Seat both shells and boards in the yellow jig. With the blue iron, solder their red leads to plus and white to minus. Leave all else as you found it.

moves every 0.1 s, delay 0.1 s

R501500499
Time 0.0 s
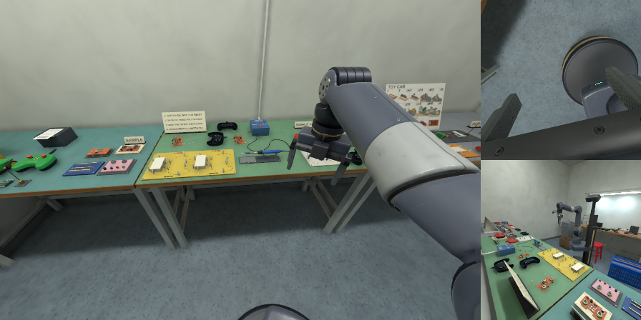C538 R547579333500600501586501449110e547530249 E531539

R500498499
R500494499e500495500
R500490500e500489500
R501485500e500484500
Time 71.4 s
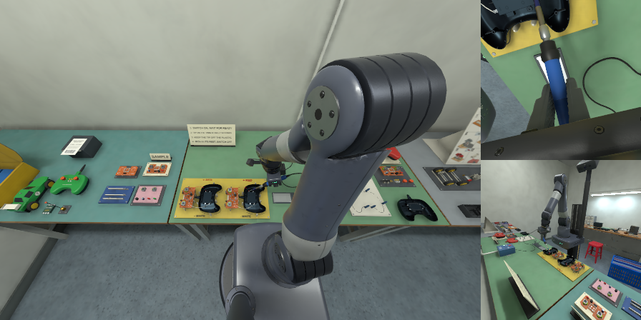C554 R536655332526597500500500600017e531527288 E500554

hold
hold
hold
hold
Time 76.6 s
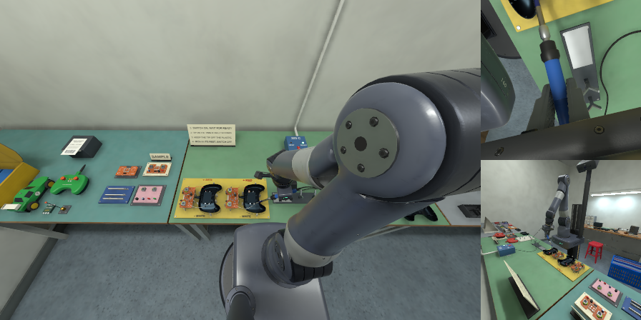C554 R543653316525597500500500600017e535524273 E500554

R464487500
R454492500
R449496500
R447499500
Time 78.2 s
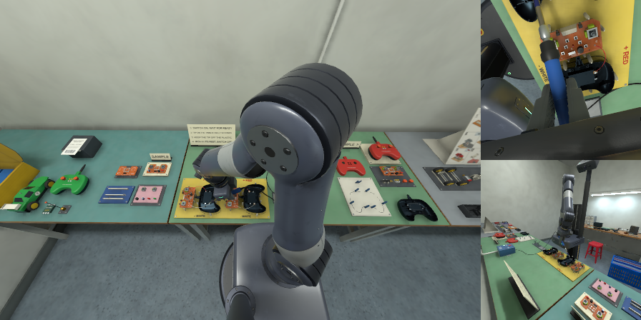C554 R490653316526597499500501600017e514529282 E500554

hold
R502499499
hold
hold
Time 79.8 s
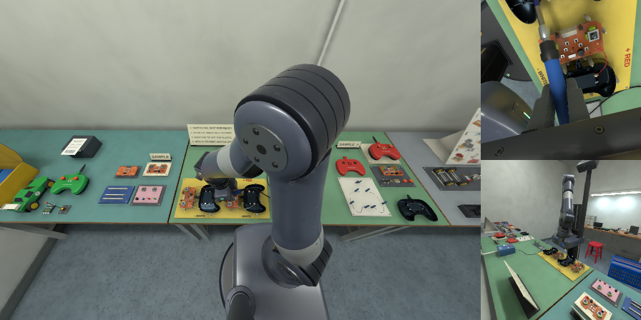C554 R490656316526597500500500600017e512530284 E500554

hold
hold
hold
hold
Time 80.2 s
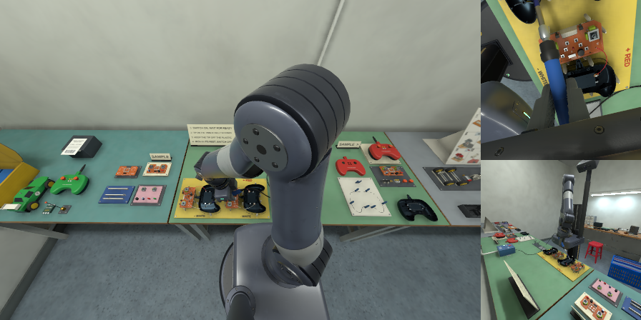C554 R490656316526597500500500600017e512530284 E500554

hold
hold
hold
hold
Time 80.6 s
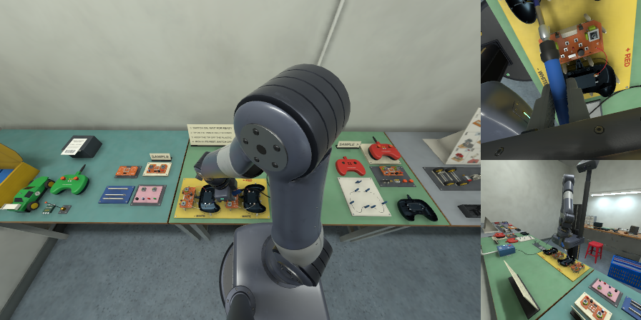C554 R490656316526597500500500600017e512530284 E500554

hold
hold
hold
hold
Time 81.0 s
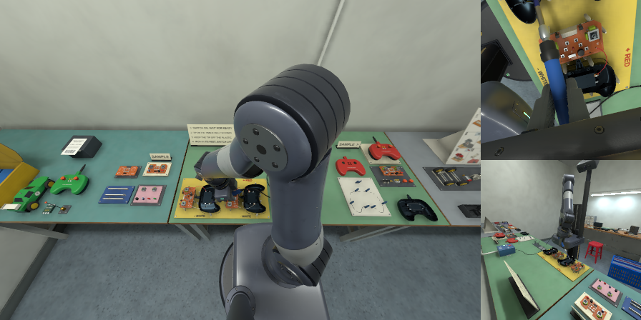C554 R490656316526597500500500600017e512530284 E500554

hold
hold
hold
hold
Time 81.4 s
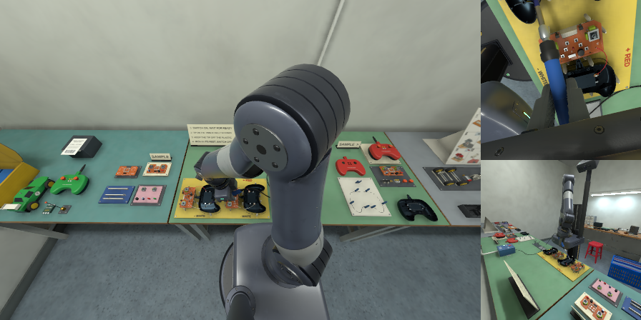C554 R490656316526597500500500600017e512530284 E500554

R504497500
R507493500
R504493505
R498495512
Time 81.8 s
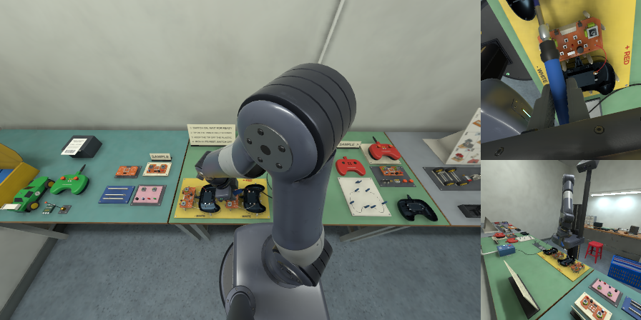C554 R491654316526597500500500600017e513529283 E500554

R491497521
R487498528
R486500529
R488502524
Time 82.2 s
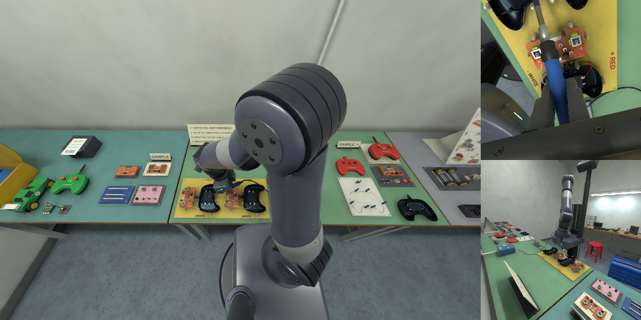C554 R488653324526597500500500600017e511531287 E500554

R493505514
R498507504
R501505500
hold
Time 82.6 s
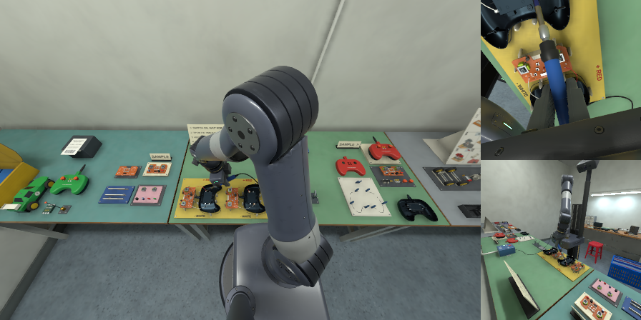C554 R484655331526596500500500600017e507534292 E500554

hold
hold
hold
hold
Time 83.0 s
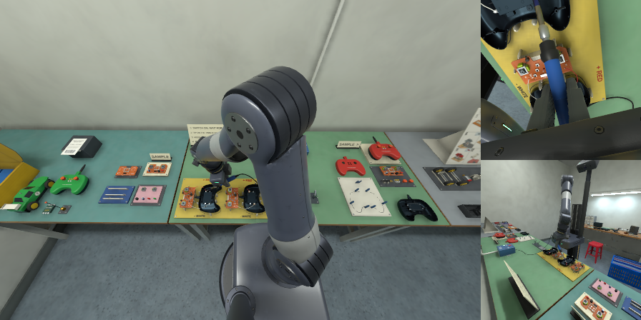C554 R484656331526597500500500600017e507534292 E500554

hold
hold
hold
hold
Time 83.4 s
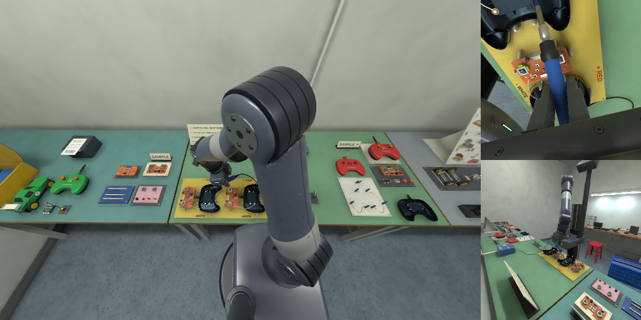C554 R484656331526597500500500600017e507534292 E500554

hold
hold
hold
hold
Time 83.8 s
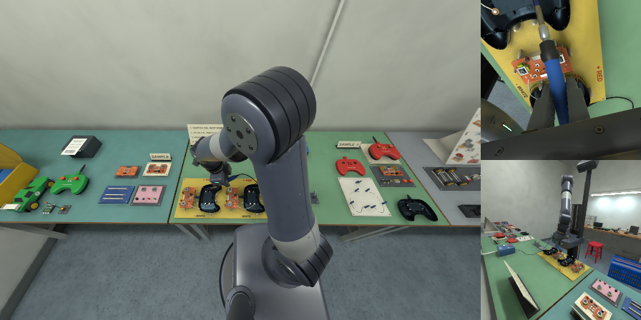C554 R484656331526597500500500600017e507534292 E500554

hold
hold
hold
hold
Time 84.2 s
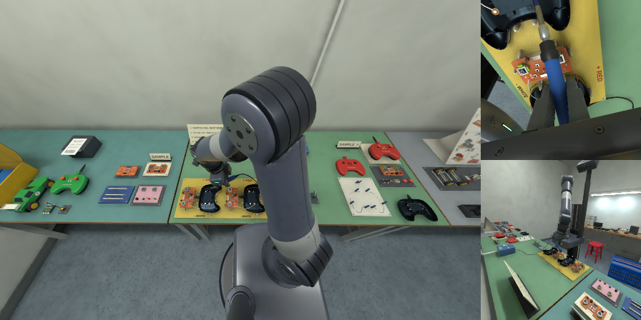C554 R484656331526597500500500600017e507534292 E500554

hold
hold
hold
hold
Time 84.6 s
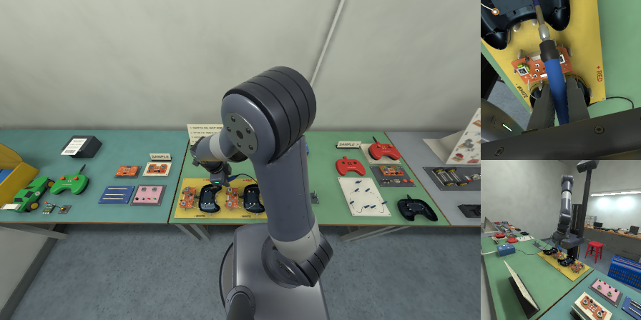C554 R484656331526597500500500600017e507534292 E500554

hold
R504496499
R507492499
R506488500
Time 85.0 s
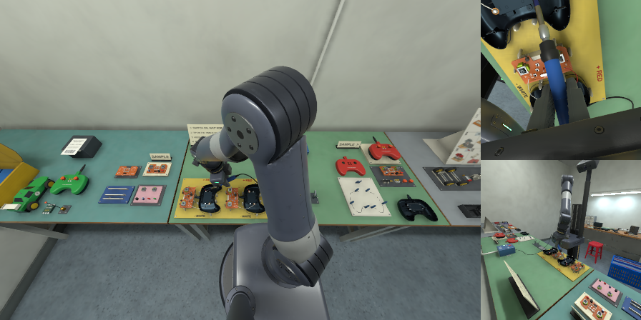C554 R485655331526597500500500600017e508534292 E500554

R505483501500500501500
R512475504500497505500
R522470508499494509500
R532468514499491513500
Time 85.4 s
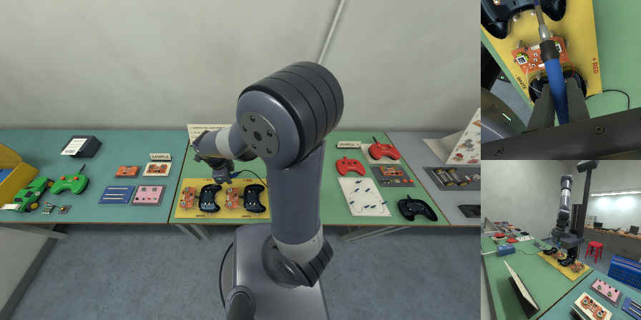C554 R488648332523597501498500600017e514530287 E500554

R538471518498488516500
R541474519498488517500
R543478519497488516500
R546483519497490515500
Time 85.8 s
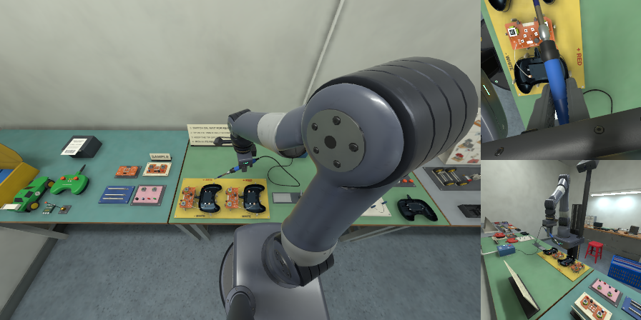C554 R503635339500600500483500599017e530525278 E500554

R550488518497492515500
R550495515497494513500
R548500512497496510500
R538502508497498507500
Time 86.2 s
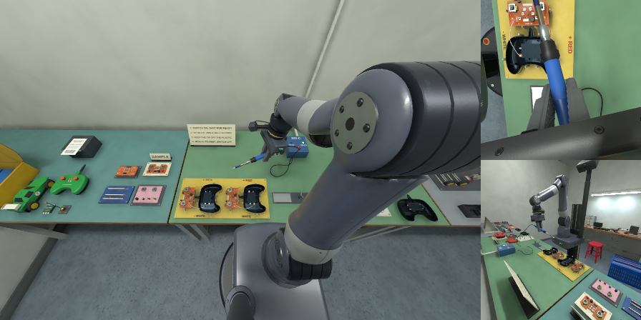C554 R524630347478597494471499596017e537525281 E500554

R529503505498500504500
R530506504499500504500
R538509503498501506500
R548516500498503508500
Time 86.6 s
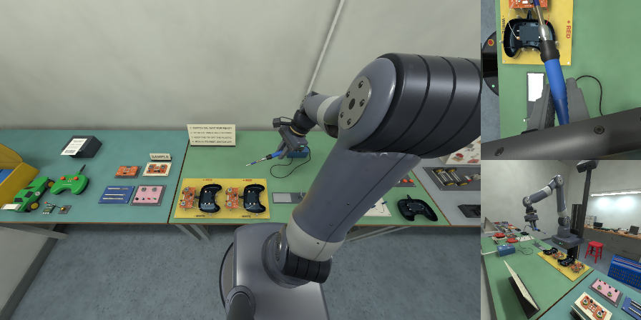C554 R539631350469595491470500595017e543527288 E500554

R553523495498505508500
R547528490498506506500
R537529486498507505500
R525525485499507503500
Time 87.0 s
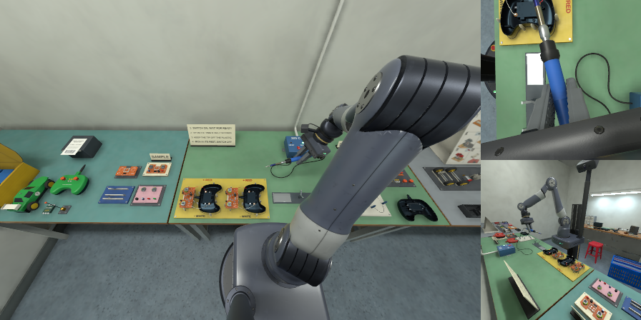C554 R560641349458590490476500597017e555533297 E500554

R518522485500506502500
R518528480500507502500
R521535475500509502500
R517538469499509502500
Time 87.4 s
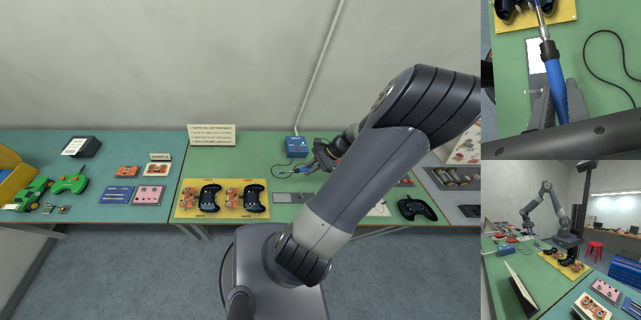C554 R570652342453588494486500599017e565537301 E500554

R511538466499508501500
R505535472500506500500
R501531480500504500500
R499524490
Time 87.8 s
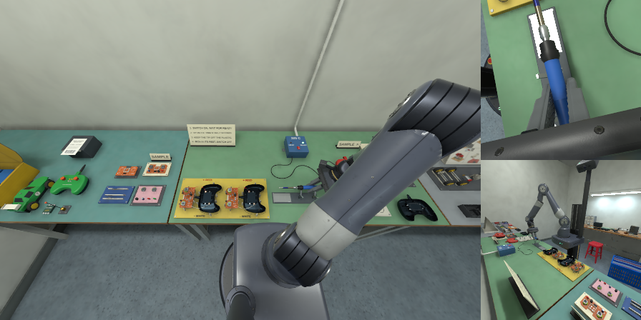C554 R575669329450587500499500600017e577543302 E500554

R499517497
R499509500
R500502500
hold
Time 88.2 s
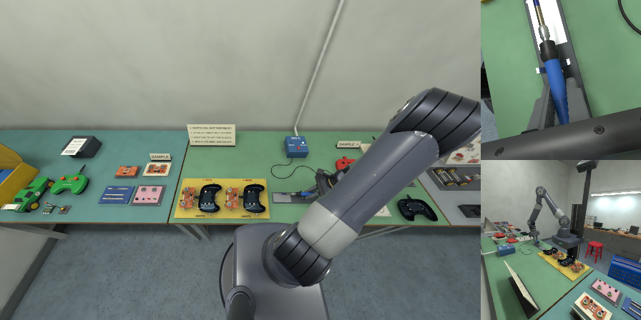C554 R575677327450587500500500600017e581548305 E500554

hold
hold
hold
hold
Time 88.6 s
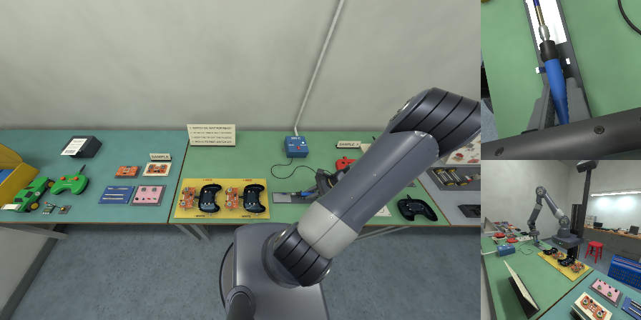C554 R575677327450587500500500600017e581547305 E500554

R499500500
hold
R499499499
hold
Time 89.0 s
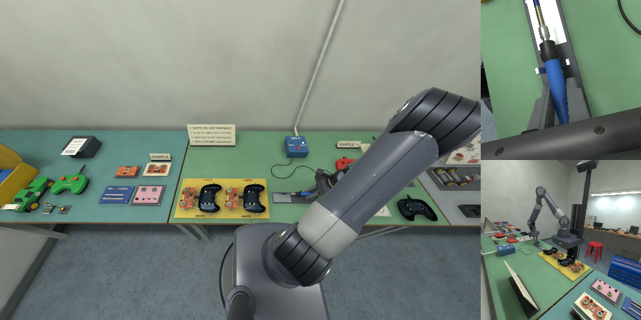C554 R575677327450587500500500600017e581547305 E500554

hold
hold
R500500500500500500510
R500500500500500500509
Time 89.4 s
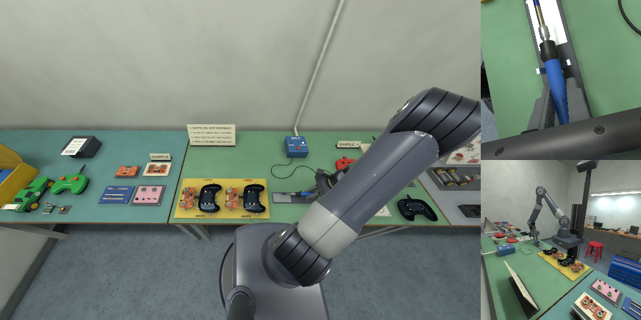C554 R575677327450587500500500600017e581547305 E500554

hold
hold
hold
hold
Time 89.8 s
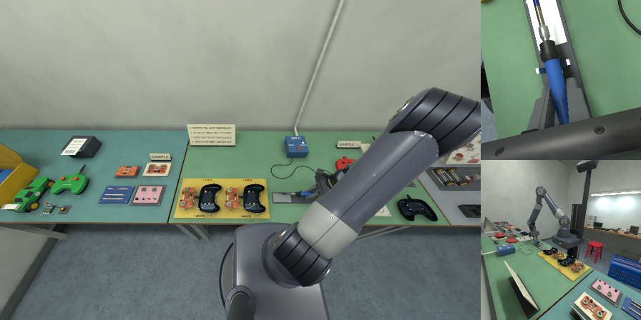C554 R575677327450587500500500600017e581547305 E500554

hold
hold
hold
hold
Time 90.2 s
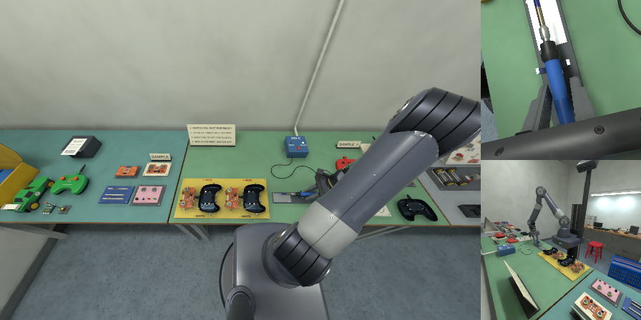C554 R575677327450587500500500600026e581547305 E500554

hold
hold
R499490499
R499478500
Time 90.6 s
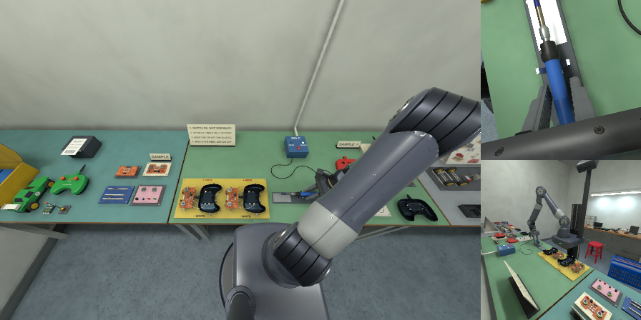C554 R575677327450587500500500600026e581547305 E500554

R500463504500500499500
R501456510500500497474
R501467527500500493500
R502482544500500490500
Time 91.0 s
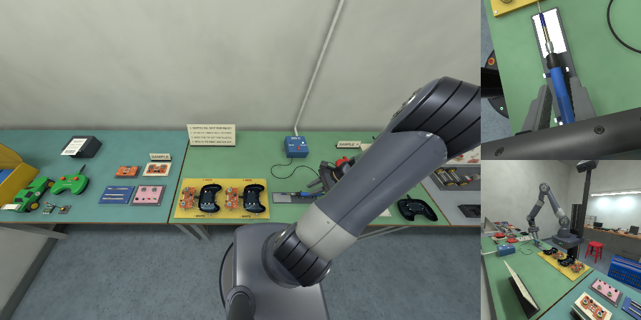C554 R575663329452588500500500600023e572539298 E500554

R503494554500500488500
R503500556500500487500
R502502556500500487500
R503501555500501487500
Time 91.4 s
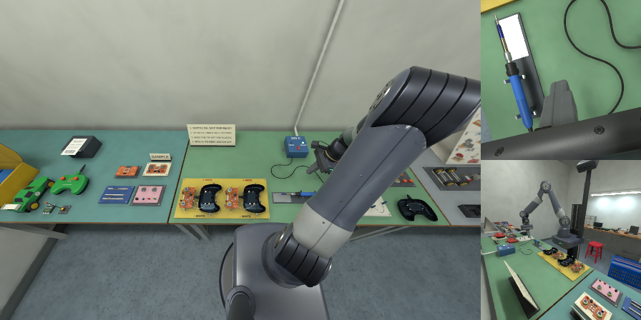C554 R576658350468595500500500600000e564539304 E500554

R503500555501501487500
R503501555501500487500
R503502554500500487500
R503505550500500488500
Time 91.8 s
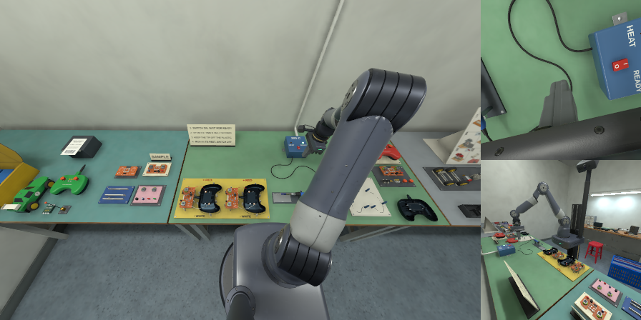C554 R577659374487599500500500600000e560545316 E500554

R502515534501500492500
R501524516501500496500
R501522504
R500514500
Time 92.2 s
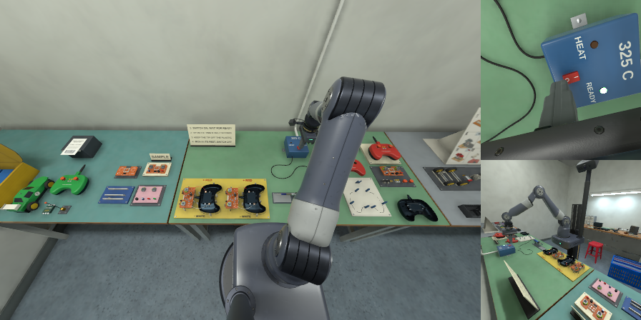C554 R577665390499600500501500600000e557554326 E500554

R500506498
hold
hold
R500492499
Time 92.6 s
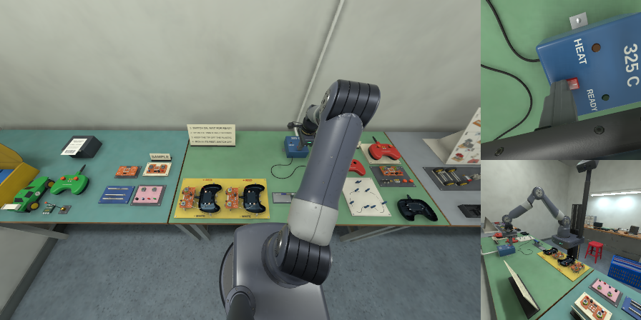C554 R577668390500600500501500600000e558555328 E500554

R501481497
R505468489
R509462479500500500540
R514463469500500500540
